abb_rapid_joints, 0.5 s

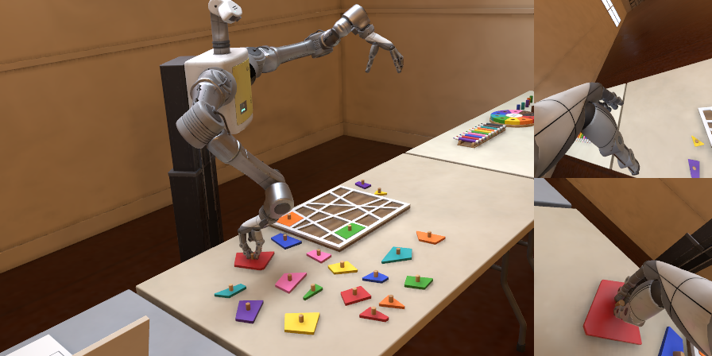R joints 37 88 -87 122 98 -64 -128, 252 -467 28, 0 0 -100, -94 34 0, 6, tips 16 37 134, 25 60 136, 7 59 135, -11 44 68. L joints 68 70 -41 124 69 -92 64, 625 263 477, 0 0 -100, -100 0 0, 104, tips 9 10 133, 25 -112 135, 7 -113 135, -11 -113 131. Torso joints 762. Base. Camera 740 -1995 892, -25 90 -35, 97 24 -7
T_ROB_R: MoveAbsJ [37.3,88.0,-87.0,121.8,98.0,-64.3,-128.4], vmax, fine, tool0;
T_ROB_R: g_MoveTo 6.2;
T_ROB_R: Set_thumb [16.3,37.1,134.0];
T_ROB_R: Set_index [25.3,59.9,135.6];
T_ROB_R: Set_middle [7.0,59.0,135.2];
T_ROB_R: Set_ring [-10.8,43.7,67.7];
T_ROB_L: MoveAbsJ [68.4,70.2,-41.4,123.5,68.9,-91.8,64.0], vmax, fine, tool0;
T_ROB_L: g_MoveTo 103.7;
T_ROB_L: Set_thumb [8.8,9.9,133.1];
T_ROB_L: Set_index [24.9,-112.5,134.8];
T_ROB_L: Set_middle [6.5,-112.6,135.3];
T_ROB_L: Set_ring [-11.4,-113.2,131.3];
Set_torso [762.4];
Set_base [0.0,0.0,0.0];

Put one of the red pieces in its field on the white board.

T_ROB_R: MoveAbsJ [42.7,88.7,-82.5,128.3,103.5,-67.9,-117.9], vmax, fine, tool0;
T_ROB_R: g_MoveTo 0.0;
T_ROB_R: Set_thumb [16.2,40.6,133.0];
T_ROB_R: Set_index [25.6,57.1,135.5];
T_ROB_R: Set_middle [7.0,58.1,134.7];
T_ROB_R: Set_ring [-10.9,43.7,67.1];
T_ROB_L: MoveAbsJ [68.4,70.2,-41.4,123.4,68.9,-91.8,63.9], vmax, fine, tool0;
Set_base [0.0,0.2,0.0];
